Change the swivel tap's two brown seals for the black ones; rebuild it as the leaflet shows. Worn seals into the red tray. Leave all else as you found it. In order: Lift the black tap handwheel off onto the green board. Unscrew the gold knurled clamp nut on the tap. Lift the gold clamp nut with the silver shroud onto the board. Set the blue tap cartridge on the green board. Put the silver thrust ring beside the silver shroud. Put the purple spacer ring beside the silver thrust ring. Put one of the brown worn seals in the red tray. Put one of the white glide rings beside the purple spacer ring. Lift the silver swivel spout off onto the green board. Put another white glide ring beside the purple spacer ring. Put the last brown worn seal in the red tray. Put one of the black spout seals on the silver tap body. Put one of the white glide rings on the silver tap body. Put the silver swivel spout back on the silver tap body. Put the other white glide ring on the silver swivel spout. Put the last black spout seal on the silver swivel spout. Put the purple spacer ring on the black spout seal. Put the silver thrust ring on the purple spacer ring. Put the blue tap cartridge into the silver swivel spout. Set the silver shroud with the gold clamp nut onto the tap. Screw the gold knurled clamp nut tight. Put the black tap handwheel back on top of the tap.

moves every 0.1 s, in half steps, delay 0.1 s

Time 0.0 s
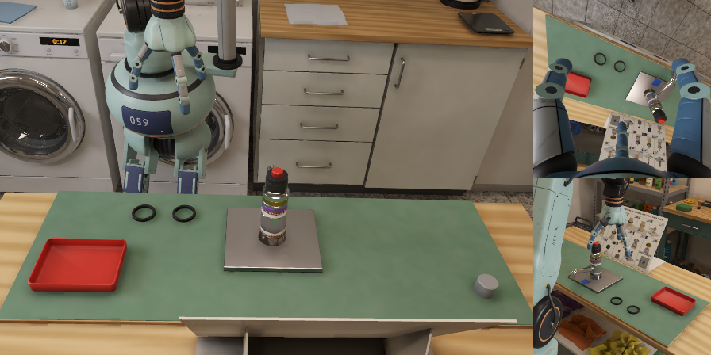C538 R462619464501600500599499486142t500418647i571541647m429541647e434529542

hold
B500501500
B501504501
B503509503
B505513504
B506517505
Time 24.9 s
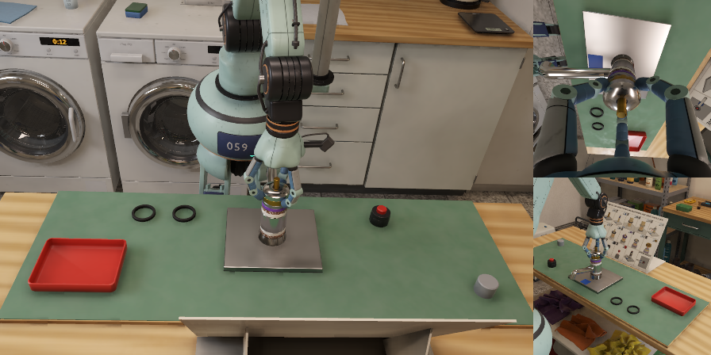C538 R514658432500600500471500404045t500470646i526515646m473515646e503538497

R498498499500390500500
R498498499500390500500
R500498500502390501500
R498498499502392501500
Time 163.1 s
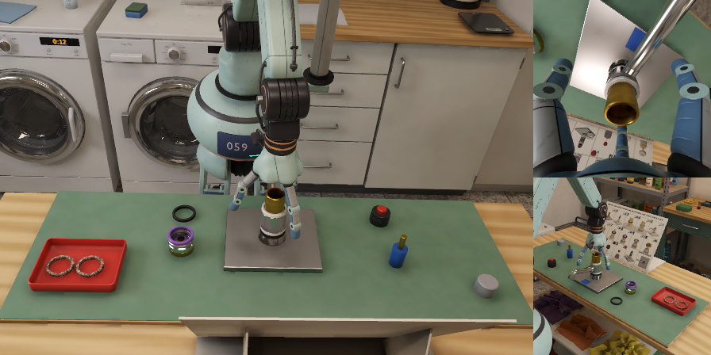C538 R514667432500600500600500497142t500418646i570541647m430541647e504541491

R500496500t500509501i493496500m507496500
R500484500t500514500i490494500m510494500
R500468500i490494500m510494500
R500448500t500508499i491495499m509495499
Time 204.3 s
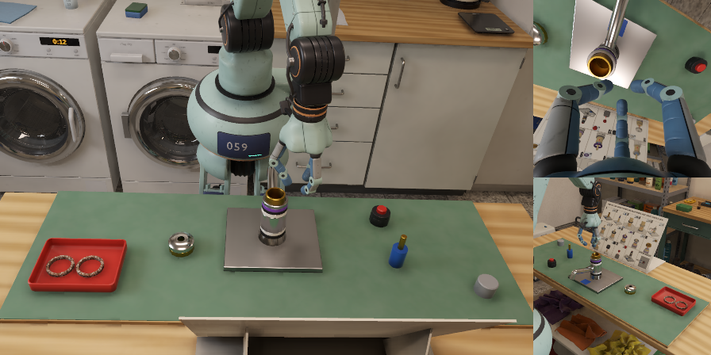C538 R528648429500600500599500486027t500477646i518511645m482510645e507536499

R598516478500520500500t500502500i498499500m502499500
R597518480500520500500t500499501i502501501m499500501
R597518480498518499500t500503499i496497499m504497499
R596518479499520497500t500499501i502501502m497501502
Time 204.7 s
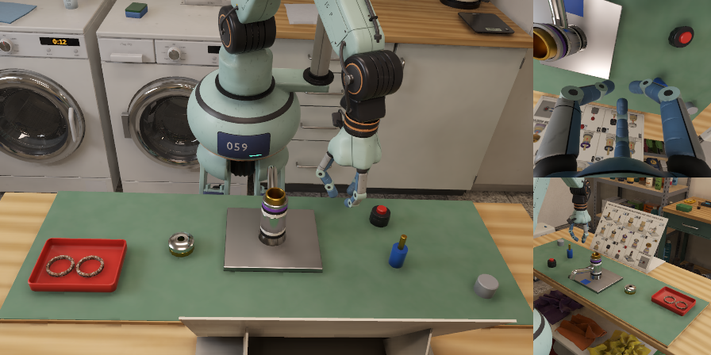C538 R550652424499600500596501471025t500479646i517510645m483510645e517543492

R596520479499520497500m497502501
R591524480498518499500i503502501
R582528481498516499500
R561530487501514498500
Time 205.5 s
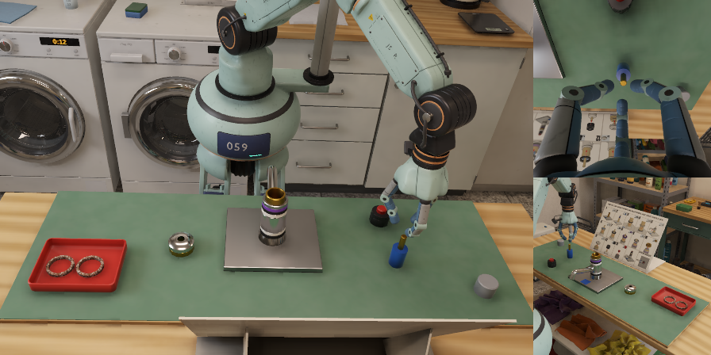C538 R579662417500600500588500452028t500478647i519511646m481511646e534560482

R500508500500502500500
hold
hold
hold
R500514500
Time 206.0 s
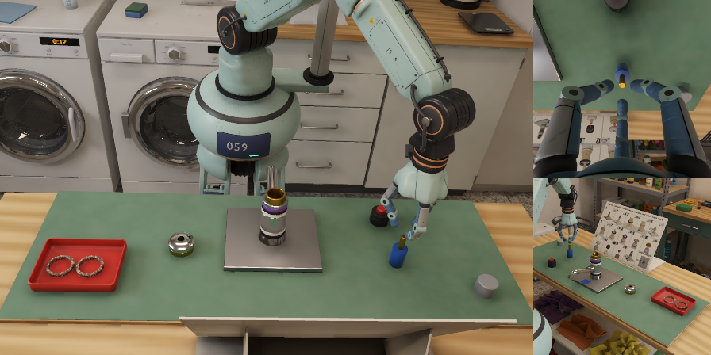C538 R579664417500600500587500450028t500478647i519511646m481511646e535561481

R501528498
R501538498
R500540500
R500532500
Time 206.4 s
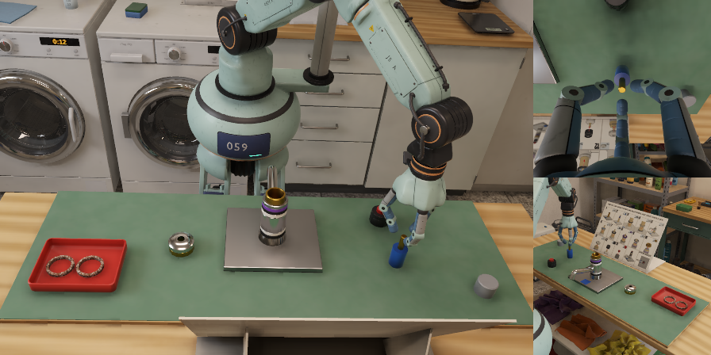C538 R579669417500600500587500450028t500478647i519511646m481511646e536564480

R500520500
R500510500
R500504500
R500500500
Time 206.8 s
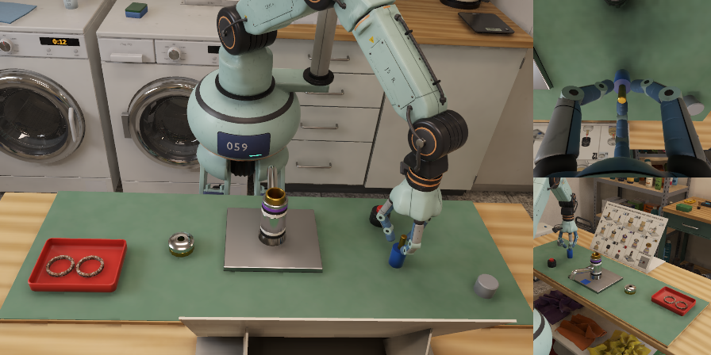C538 R579674417500600500587500450028t500478647i519511646m481511646e537566478

hold
Rt500505500i496498500m504498500
hold
Rt500505500i496498500m504498500
Rt500505500i496498500m504497500
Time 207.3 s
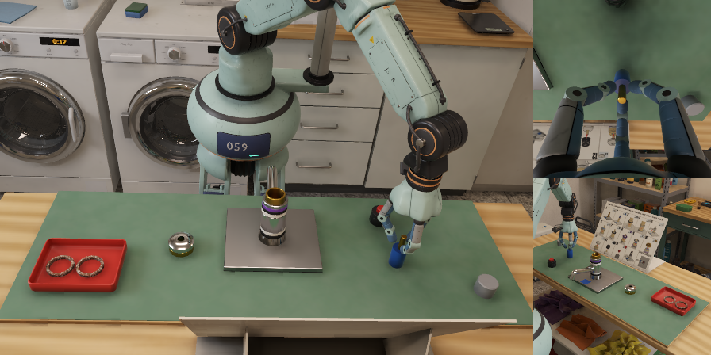C538 R579674417500600500587500450021t500482647i516510646m484510647e537566478

Rt500505500i496498500m504497500
Rt500505500i496498500m504497500
Rt500505500i496497500m504497500
Rt500505500i496497500m505498500
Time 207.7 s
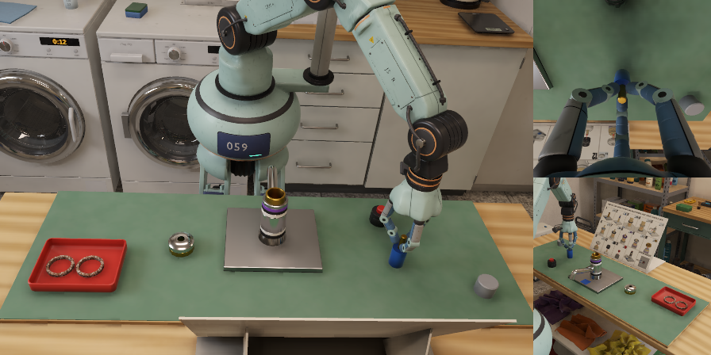C538 R579674417500600500587500450011t500488647i512507647m488507647e537566478

Rt500500499i496497500m501500500
Rt500504498i496498498m505497497
Rt500511494i489493493m513492492
Rt500516492i483490488m519489488
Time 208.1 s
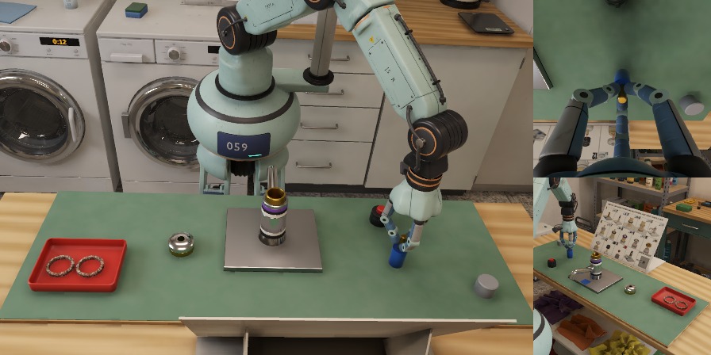C538 R579674417500600500587500450008t500489647i510506647m489506647e537566478

Rt500512494i486492491m515491491
hold
R500498500
R500492500
R500482500
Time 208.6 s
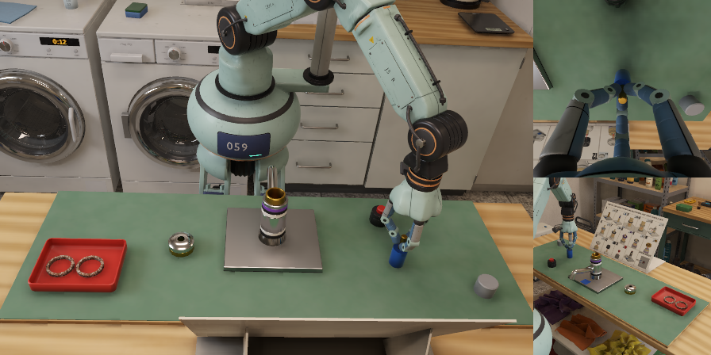C538 R579674417500600500587500450006t500490647i510506646m489506647e537566478

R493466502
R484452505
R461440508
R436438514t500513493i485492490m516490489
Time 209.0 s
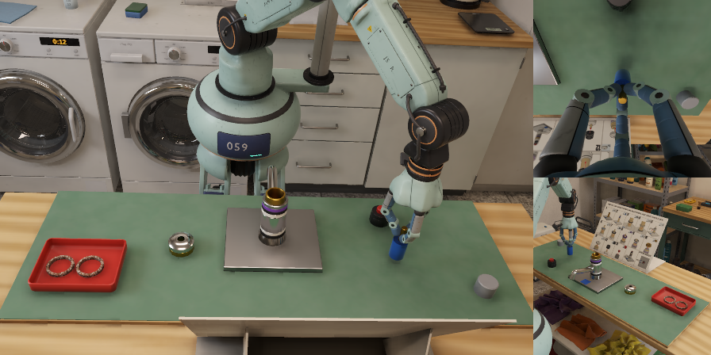C538 R578669418500600500587500450006t500490647i510506646m489506647e534562481

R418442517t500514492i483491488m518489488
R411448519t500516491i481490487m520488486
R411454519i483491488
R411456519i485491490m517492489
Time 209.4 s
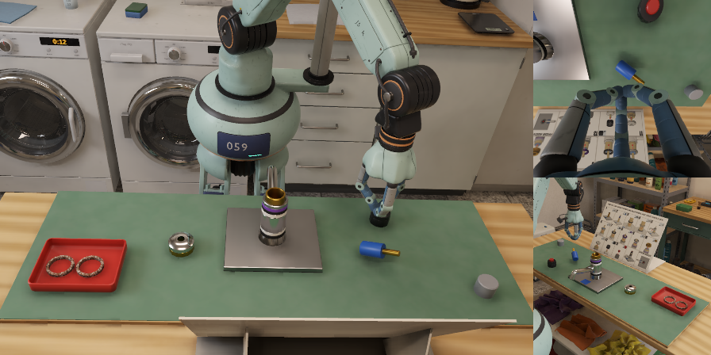C538 R561654421501600500587499450000t500495644i506504644m493503644e523549488

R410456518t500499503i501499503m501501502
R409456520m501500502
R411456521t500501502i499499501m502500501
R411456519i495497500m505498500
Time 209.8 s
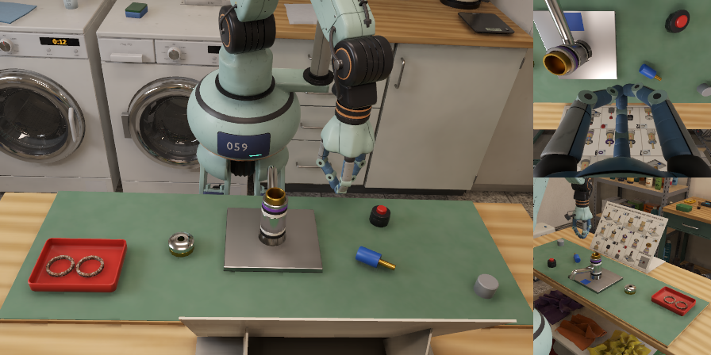C538 R541645426501600499587499450001t500494646i508505647m491504647e512539497

R413462520t500506497i491495495m509496495
R416468518t500513493i483490489m517491489
R430482514t500518489i477487483m523487483
R450498511i479487484m522488484
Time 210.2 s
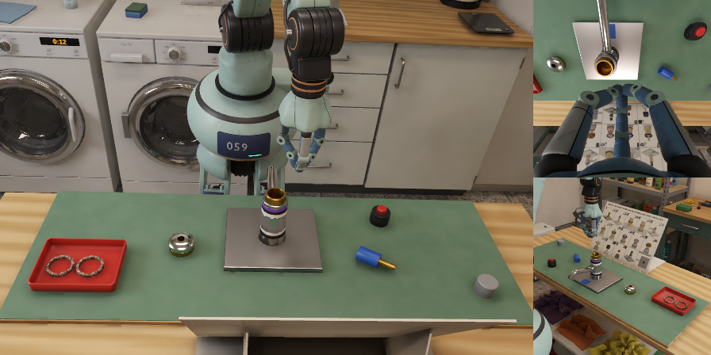C538 R522636430501600499587499450000t500495647i506504647m493504647e504533506

R473510506
R487514502
R494512500
R498508499
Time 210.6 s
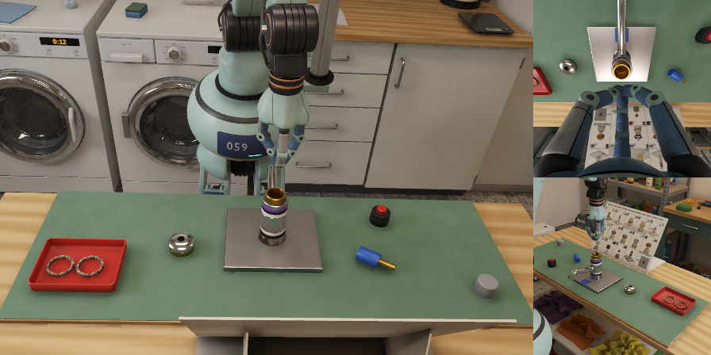C538 R515637432500600500587500450000t500495646i505504647m494504647e502532507

hold
hold
hold
R512506496500494500500t500514492i482488487m518489487
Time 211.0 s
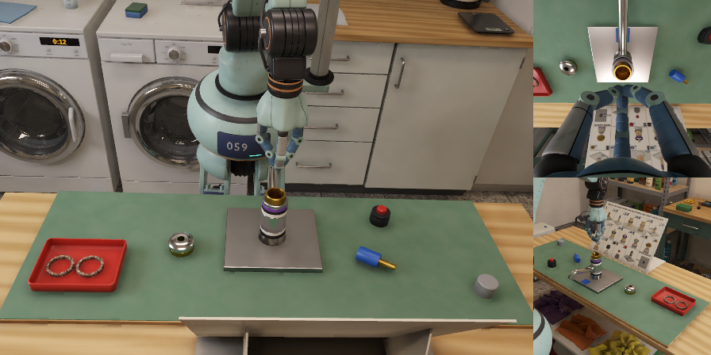C538 R514638432500600500587500450000t500495646i505504647m494504647e502532507

R528512491500486500500t500502496i494495493m506496493
R547520484500478500500t500488500i508503499m493504499
R565528477500472500500t500485500i513506500m488507500
R574532474500466500500t500486501
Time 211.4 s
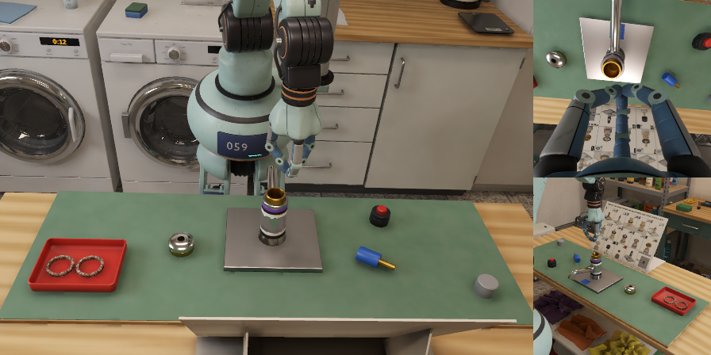C538 R522641429500600500592500462004t500490646i508505645m491505645e504534503

R577534473500464500500
R578534474501464498500
R578534474501464498500i501501500
R578532474499466497500
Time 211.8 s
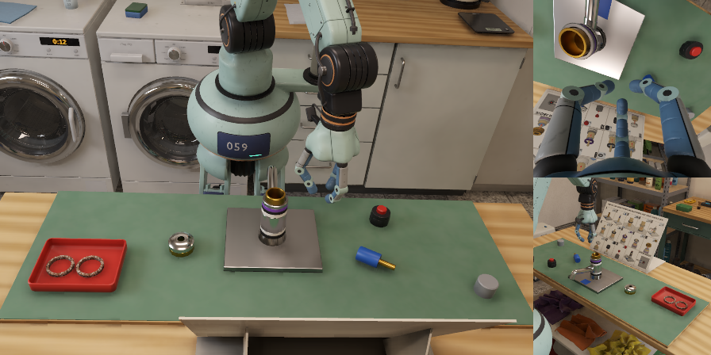C538 R539649423500600501599501488026t500479646i518510647m482511646e512541494

R578534474498466499500
R576534475498464499500
R576534475501464498500
R576534475501466498500
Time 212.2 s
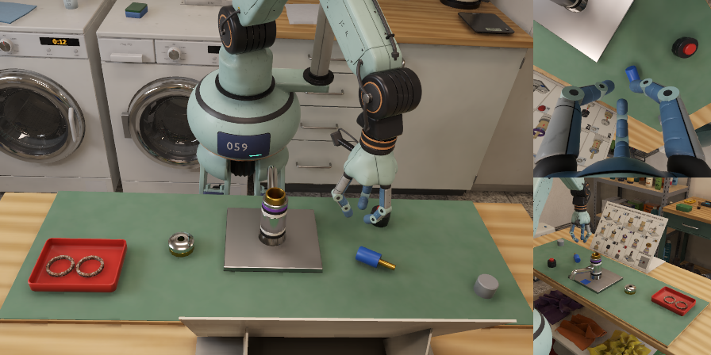C538 R556656417499600500599500516027t500479646i518511647m481511646e521550486

R574540474498464499500
R570548475498464499500
R559554480499468497500
R538552487499476497500
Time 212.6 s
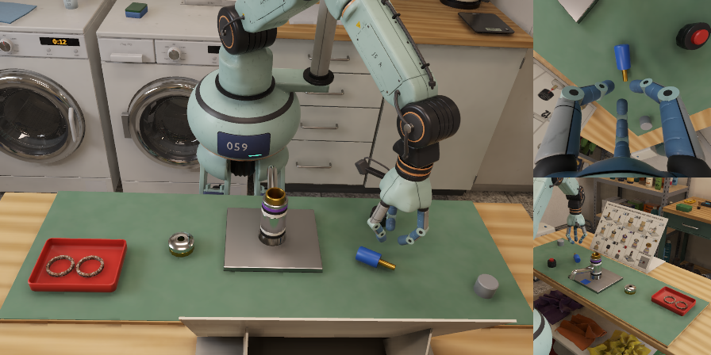C538 R572666412499600501591500541027t500479646i518511647m481511646e531562479

R516546495498484499500
R505534497
R500522500
R500514500
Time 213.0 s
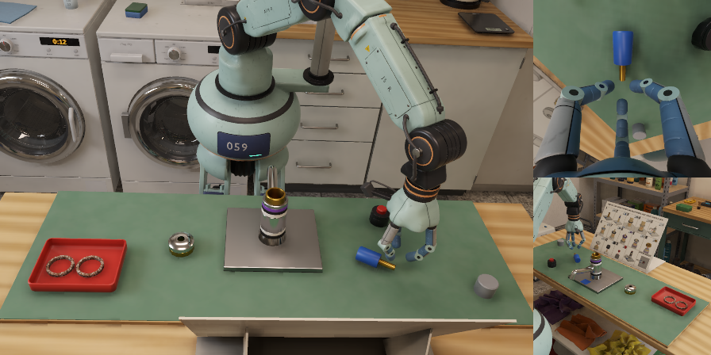C538 R576675410500600500586500550027t500479646i518511647m481511646e536570475

R500510500
hold
hold
hold
R497510501
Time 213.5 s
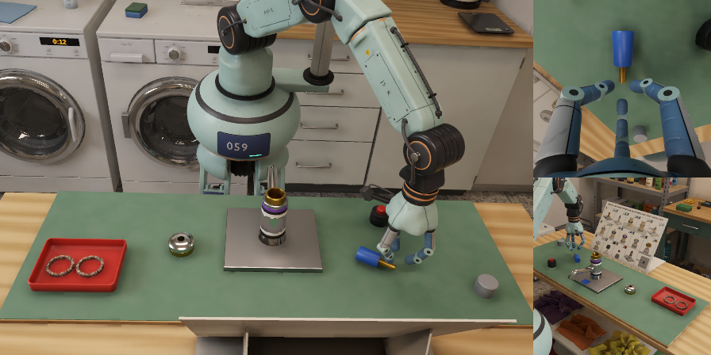C538 R576677410500600500586500550027t500479646i518511647m481511646e536571475

R496522505
R496530505
R497534503
R497530501
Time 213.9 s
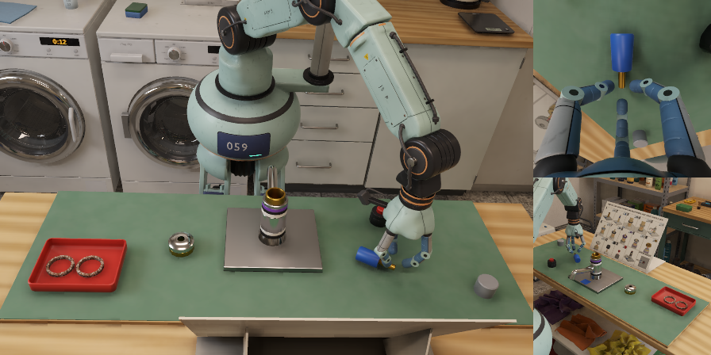C538 R575681411500600500586500550027t500479646i518511647m481511646e536572474

R500524500
R500516500
R500510500
hold
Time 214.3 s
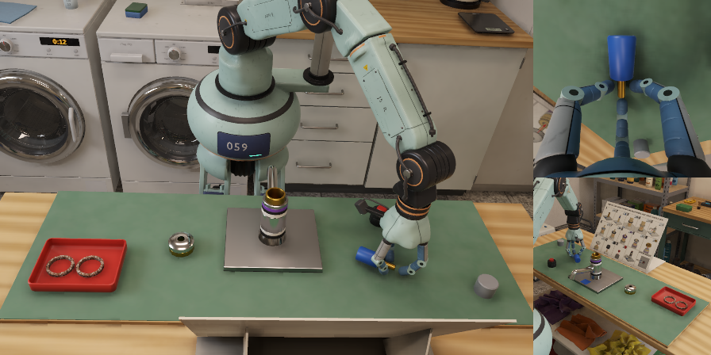C538 R575686411500600500587500550027t500479646i518511647m481511646e537575473

hold
R500500500
hold
Rt500504500i496498500m504498500
hold
Rt500504500i496498500m504498500
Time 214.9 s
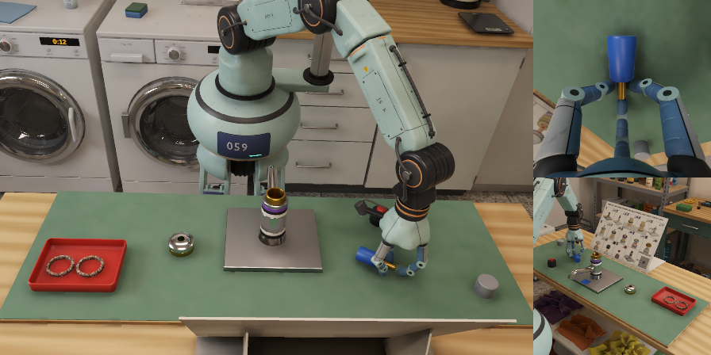C538 R575687411500600500587500550023t500480646i517510647m483510647e537575473

Rt500504500i496497500m504497500
Rt500504500i496497500m504497500
Rt500504500i496497500m504497500
Rt500505500i497499500m505498500
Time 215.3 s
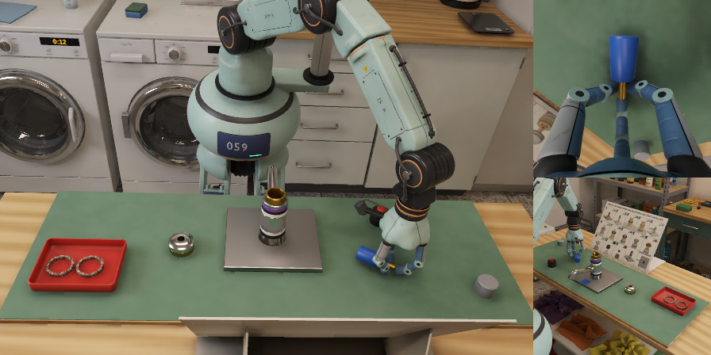C538 R575687411500600500587500550014t500485646i513507647m487507647e537575473

Rt500501500i498499499m501500499
Rt500503498i494496497m505497497
Rt500505497i491494495m507495495
Ri492495495m507496496
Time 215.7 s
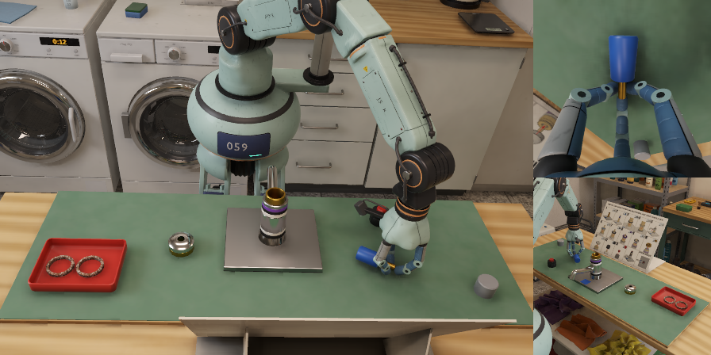C538 R575687411500600500587500550011t500486647i512507647m489506646e537575473

Rt500506498i493495496
Rm506497498
hold
hold
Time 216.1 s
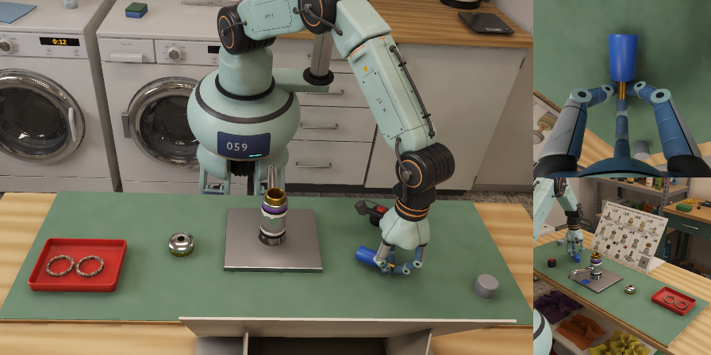C538 R575687411500600500587500550009t500487647i511506646m490505646e537575473

hold
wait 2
R497490501
R492478504
R490472505
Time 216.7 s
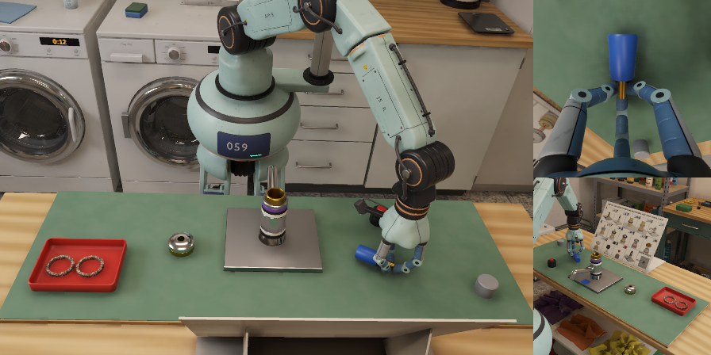C538 R575685412500600500587500550009t500487647i511506647m490505646e537574473

R489470507
R487468508
R485470508
R482472509502500501500
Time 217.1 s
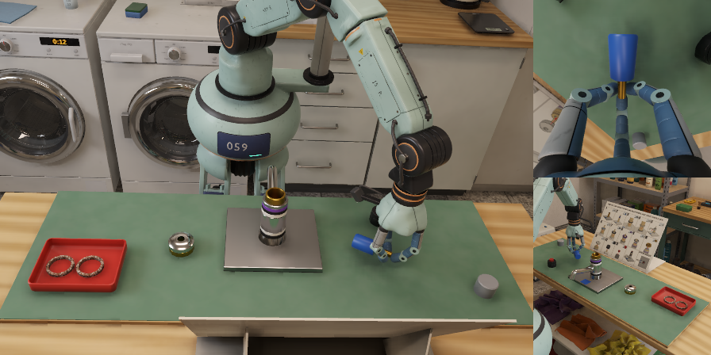C538 R572679413500600499587500550009t500487647i511506647m490505646e534569475

R482474511
R481476513
R479478512
R477480513
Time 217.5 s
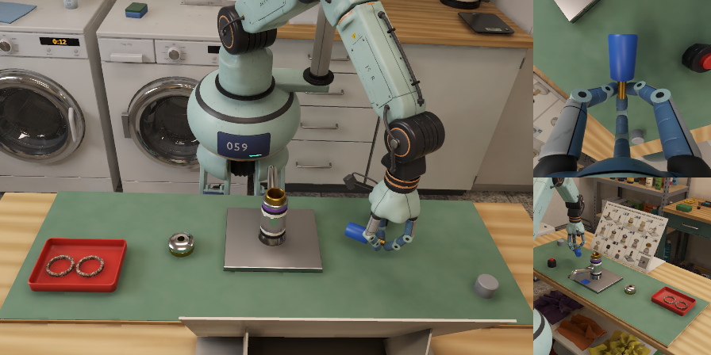C538 R568673416500600500587500550009t500487647i511506647m490505646e531563478

R474482515
R475480513
R477478511
R481480513t500506497i494494497m504497498
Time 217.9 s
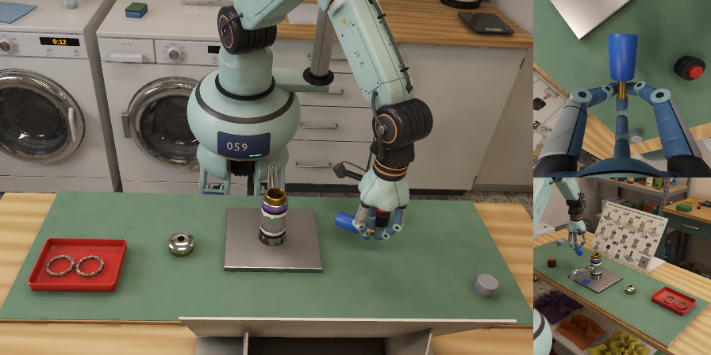C538 R562669418500600500587500550009t500487647i511506647m490505646e527557481

R484482511
R487486506
R492492504
R497496501
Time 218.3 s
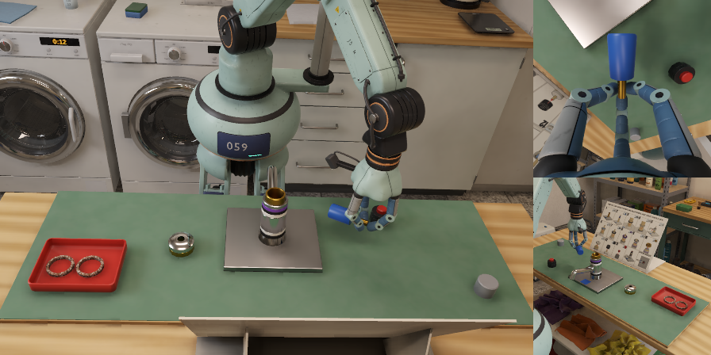C538 R559666420500600500587500550009t500487647i511506647m490505646e525553483

hold
hold
R500506500t500505497i494496497m503498499
R500516500i495496497m502499499
R500520500t500504498i496496497m501499499
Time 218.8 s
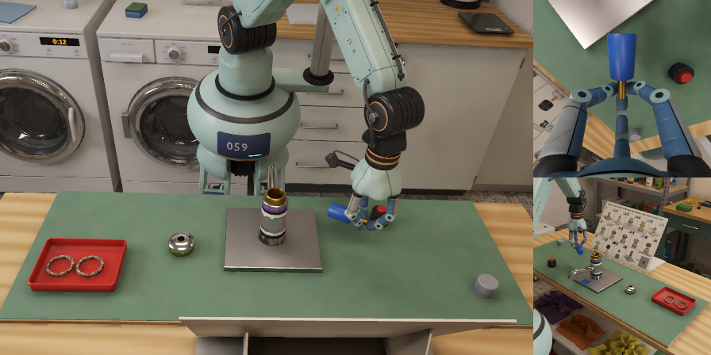C538 R559666421500600500587500550009t500487647i511506647m490505646e525553483

R500520500
R500518500t500503499i496497498m501499500
R500512500i497497498
R500506500m501500500
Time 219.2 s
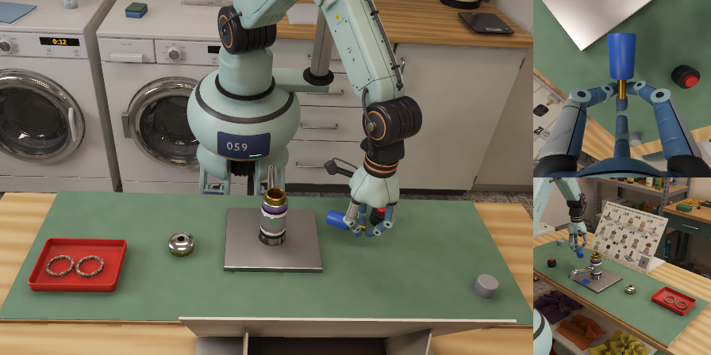C538 R559670421500600500587500550010t500486647i511506647m490505646e526555482

Rm503499499
Ri498500500
Rt500502501i498500501m503498500
Ri498500501m503499501
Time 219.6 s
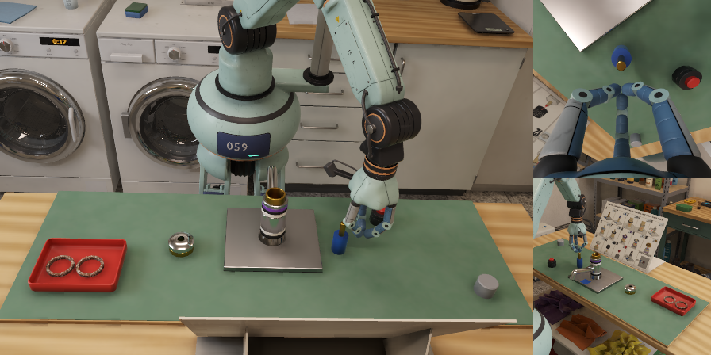C538 R559671421500600500587500550004t500489645i509503645m492505646e526556482

Rt500503501i497499501m503499501
Rt500500501i500501500m500501500
R500490500t500487500i511507500m488507500
R500478500m488507499
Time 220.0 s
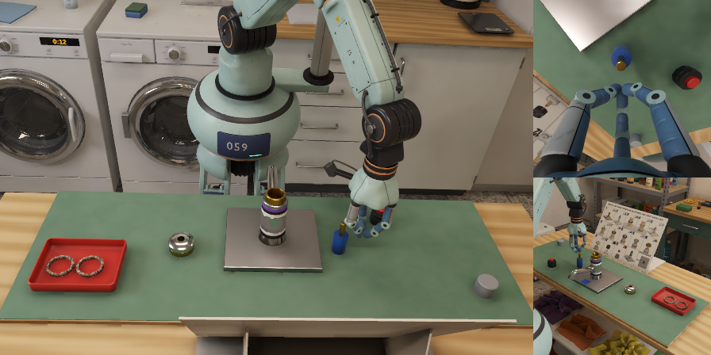C538 R559671421500600500587500550001t500491647i508504647m493504647e526556482

R498472499500504500500i510506500
R498474499500512500500
R497480501500522500500
R494484504500530500500
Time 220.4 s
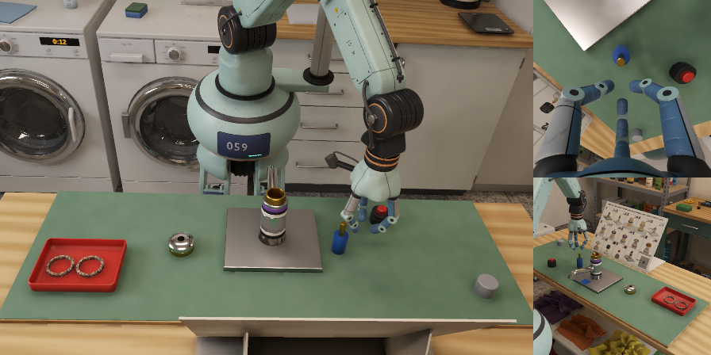C538 R559666420500600500589500546027t500478647i518510647m482511646e525553483

R490488505500534500500
R487492506500534500500
R487496506500534500500
R487496506500534500500
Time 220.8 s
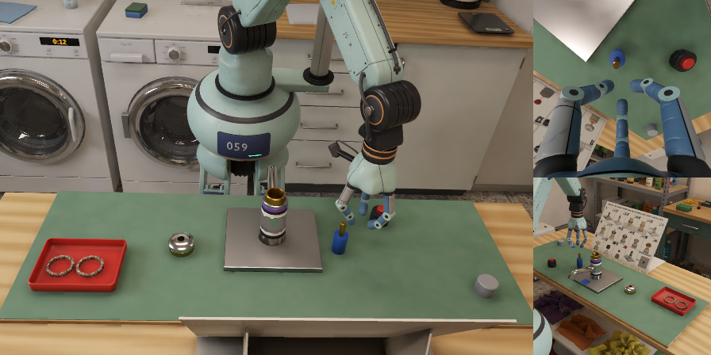C538 R557663422500600500597500524028t500478647i519511647m481511646e523551485

R487496506500534500500
R487498508500534500500
R487498508500534500500
R487498506500534500500
